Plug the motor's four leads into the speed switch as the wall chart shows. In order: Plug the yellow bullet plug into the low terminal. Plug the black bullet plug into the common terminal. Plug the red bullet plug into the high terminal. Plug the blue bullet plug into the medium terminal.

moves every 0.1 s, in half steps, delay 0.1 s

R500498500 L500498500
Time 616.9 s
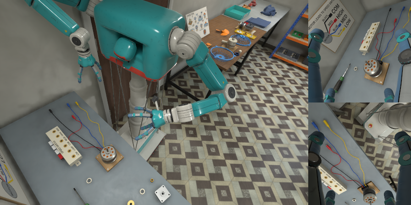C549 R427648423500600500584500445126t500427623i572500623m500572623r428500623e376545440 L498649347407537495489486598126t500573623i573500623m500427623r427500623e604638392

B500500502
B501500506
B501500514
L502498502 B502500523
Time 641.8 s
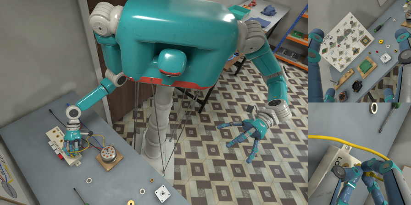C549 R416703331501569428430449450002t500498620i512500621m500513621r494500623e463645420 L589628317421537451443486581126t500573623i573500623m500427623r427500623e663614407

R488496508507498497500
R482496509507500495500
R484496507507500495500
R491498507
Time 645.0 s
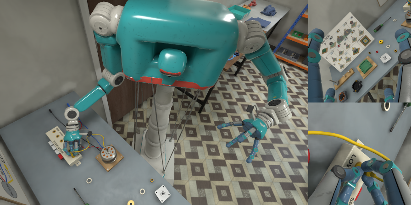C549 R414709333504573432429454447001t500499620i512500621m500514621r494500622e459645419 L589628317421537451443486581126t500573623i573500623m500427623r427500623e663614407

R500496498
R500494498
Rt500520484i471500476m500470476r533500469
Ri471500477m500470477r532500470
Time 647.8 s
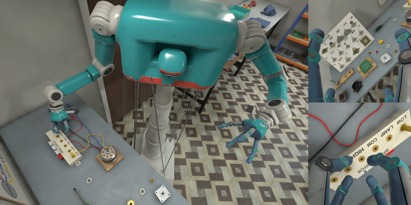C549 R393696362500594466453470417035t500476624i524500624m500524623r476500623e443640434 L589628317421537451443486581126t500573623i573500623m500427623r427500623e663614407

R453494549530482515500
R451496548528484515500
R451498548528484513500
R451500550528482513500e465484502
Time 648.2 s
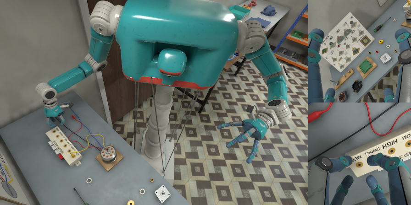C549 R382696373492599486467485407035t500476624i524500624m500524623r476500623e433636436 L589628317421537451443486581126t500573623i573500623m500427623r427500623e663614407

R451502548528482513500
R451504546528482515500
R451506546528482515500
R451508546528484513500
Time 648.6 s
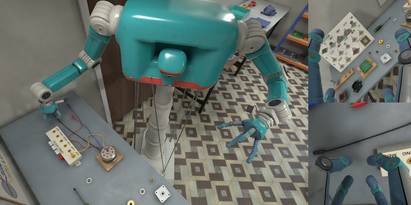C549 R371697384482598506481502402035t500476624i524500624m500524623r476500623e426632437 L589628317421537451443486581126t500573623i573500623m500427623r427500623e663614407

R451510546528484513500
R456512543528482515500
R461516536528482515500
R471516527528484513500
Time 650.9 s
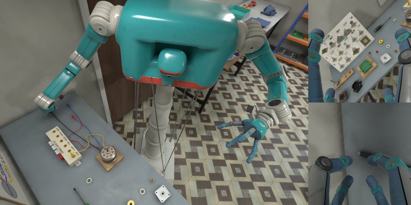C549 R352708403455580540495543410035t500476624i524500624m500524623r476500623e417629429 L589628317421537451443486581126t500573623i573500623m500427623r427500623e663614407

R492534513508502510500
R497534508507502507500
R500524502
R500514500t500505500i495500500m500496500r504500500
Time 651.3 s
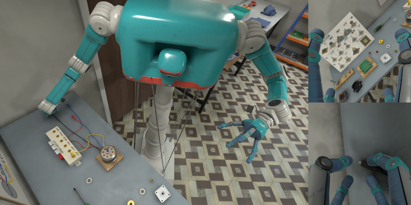C549 R350715406451575545491547412035t500476624i524500624m500524623r476500623e417631423 L589628317421537451443486581126t500573623i573500623m500427623r427500623e663614407

R500510500t500506499i495500500m500496500r505500500
R502510502t500506499i496500500m500496500
R501510504t500506500i496500501m500497501r505500500
R501508504i497500501m500501501r505500500
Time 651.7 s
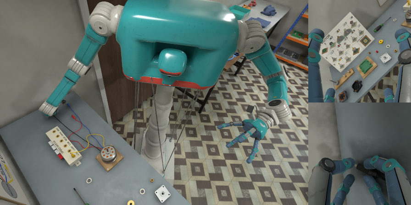C549 R350717405451574545490547412022t500482623i517500622m500517622r480500623e417632420 L589628317421537451443486581126t500573623i573500623m500427623r427500623e663614407

Rt500504500i503500501m500504502r505500500
Rt500505500r505500500
Rt500505500r505500500
Rt500505500r505500500
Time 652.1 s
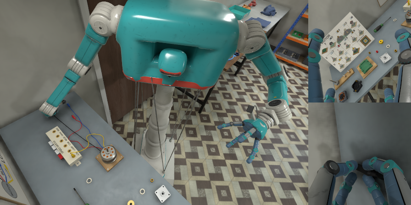C549 R350717405451574545490547412014t500488623i515500622m500515621r486500623e417632420 L589628317421537451443485581126t500573623i573500623m500427623r427500623e663614407

Rt500505500r505500500
Rt500505500r506500500
Rt500505500r506500500
Rt500501499r506500499
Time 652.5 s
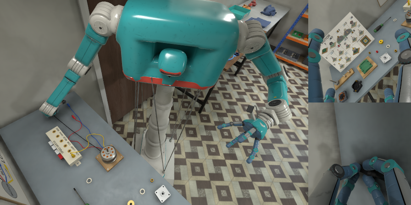C549 R350717405450574545490547412009t500493624i515500622m500515621r491500624e417632420 L589628317421537451443485581126t500573623i573500623m500427623r427500623e663614407

Rt500507495i493500497m500494497r511500493
Rt500519486i477500486m500478487r527500479
Rt500528476i465500472m500466473r537500462
Rt500528475i464500469m500465470r539500458
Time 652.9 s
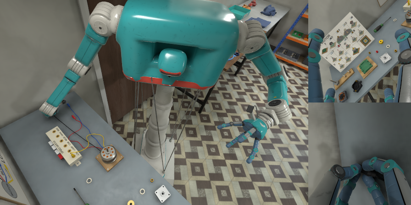C549 R350717405450574546490547412004t500497622i513500621m500513620r493500623e417632420 L589628317421537451443486581126t500573623i573500623m500427623r427500623e663614407

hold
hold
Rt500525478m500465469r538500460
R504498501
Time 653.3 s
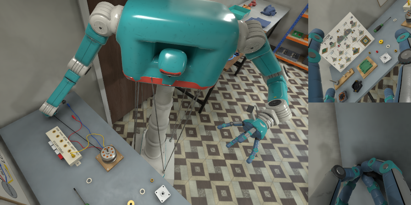C549 R350717405450574546490547413002t500498620i512500621m500514621r494500623e417632420 L589628317421537451443485581126t500573623i573500623m500427623r427500623e663614407

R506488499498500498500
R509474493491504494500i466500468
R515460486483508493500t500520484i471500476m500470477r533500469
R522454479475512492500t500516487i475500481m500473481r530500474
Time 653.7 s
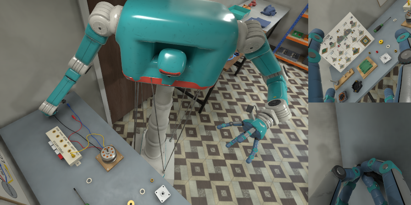C549 R351715405452576544490545411001t500500620i512500621m500514621r494500623e418631424 L589628317421537451443486581126t500573623i573500623m500427623r427500623e663614407

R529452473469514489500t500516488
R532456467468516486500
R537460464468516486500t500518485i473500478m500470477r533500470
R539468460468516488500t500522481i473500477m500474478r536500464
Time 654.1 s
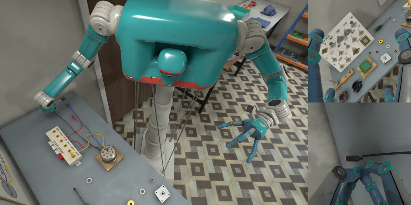C549 R357705399463587531484527405000t500500620i508500619m500508618r493500623e420630434 L589628317421537451443486581126t500573623i573500623m500427623r427500623e663614407

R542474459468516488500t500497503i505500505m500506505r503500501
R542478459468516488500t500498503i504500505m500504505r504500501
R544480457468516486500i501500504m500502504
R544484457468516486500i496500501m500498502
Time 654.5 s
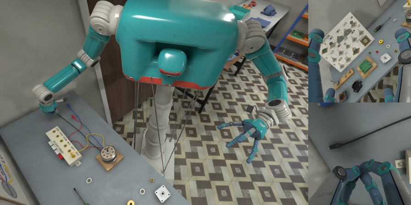C549 R368699388475596510472503404000t500497623i512500623m500511622r491500626e426632439 L589628317421537451443486581126t500573623i573500623m500427623r427500623e663614407

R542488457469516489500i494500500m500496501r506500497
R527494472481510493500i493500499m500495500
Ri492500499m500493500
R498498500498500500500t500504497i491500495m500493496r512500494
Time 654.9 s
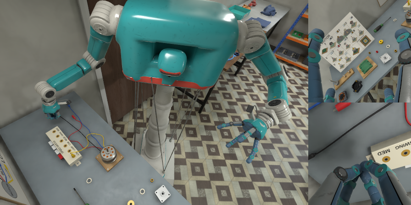C549 R375697381483598495464489408000t500496624i510500625m500508624r491500626e431634439 L589628317421537451443486581126t500573623i573500623m500427623r427500623e663614407

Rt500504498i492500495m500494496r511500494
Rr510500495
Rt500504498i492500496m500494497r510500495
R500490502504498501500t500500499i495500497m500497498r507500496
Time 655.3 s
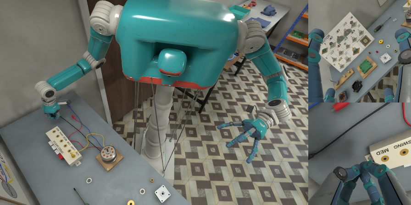C549 R375697381483598494464488408000t500497623i509500624m500507624r492500626e431634439 L589628317421537451443486581126t500573623i573500623m500427623r427500623e663614407

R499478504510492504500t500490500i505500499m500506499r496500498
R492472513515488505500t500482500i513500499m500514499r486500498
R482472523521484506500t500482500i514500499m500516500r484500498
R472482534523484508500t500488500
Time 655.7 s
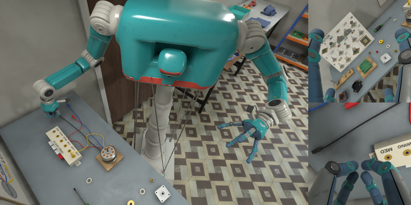C549 R373692384479598503472497404023t500481623i518500623m500517623r482500623e427631440 L589628317421537451443486581126t500573623i573500623m500427623r427500623e663614407

R466498543523484508500r493500500
R464510546523482506500
R462516544523482506500m500501500
R465524541523484508500r501500500
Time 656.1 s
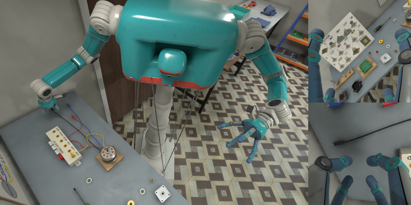C549 R365694394473595517484513402034t500476623i524500623m500524623r476500623e422627442 L589628317421537451443486581126t500573623i573500623m500427623r427500623e663614407

R467528537523484508500
R472530532523482508500
R477530526523482508500
R485526518521484506500
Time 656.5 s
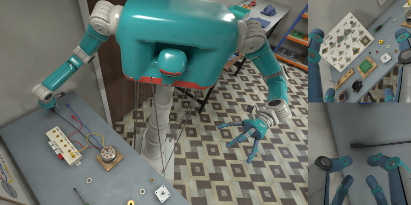C549 R359701401464589529495529405034t500476623i524500623m500524623r477500623e419626439 L589628317421537451443486581126t500573623i573500623m500427623r427500623e663614407

R492518509517488505500
R497510504510494504500
R500502502504498501500
hold
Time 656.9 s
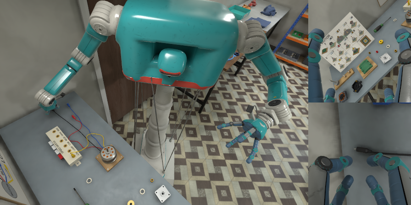C549 R357704402460585534499537407034t500476623i524500623m500524623r477500623e418627437 L589628317421537451443486581126t500573623i573500623m500427623r427500623e663614407

hold
R494504509501498504500
R486510520505498507500
R485516526507498507500
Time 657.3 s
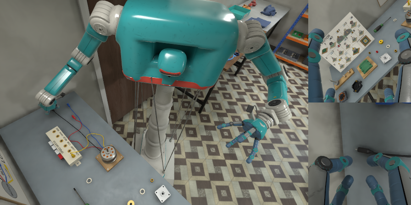C549 R356704403458584535500539408034t500476623i524500623m500524623r477500623e418627437 L589628317421537451443486581126t500573623i573500623m500427623r427500623e663614407

R486518522508496510500
R489524516510496512500
R492528511508496512500
R497532508507496509500
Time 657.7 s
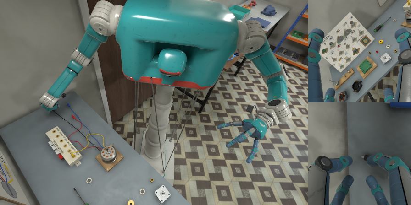C549 R353710408450577540499545411034t500476623i524500623m500524623r477500623e418629434 L589628317421537451443486581126t500573623i573500623m500427623r427500623e663614407

R499532506507498507500
R499522504
R500512500t500504500i496500500m500496500r504500500
R500508500t500505500i495500500m500495500r505500500
